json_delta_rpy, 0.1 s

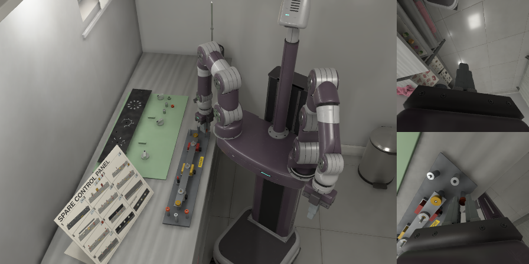R -36 -394 887, 0 1 -100, -99 17 0, 17. L 287 331 1143, 22 0 -98, 0 100 0, 0. Base. Camera 1127 557 2309, -55 -47 -69, -63 78 -3

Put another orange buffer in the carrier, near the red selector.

{"right": {"position": {"x": 0.0, "y": 0.0, "z": 1.0}, "grip": 0.32}}
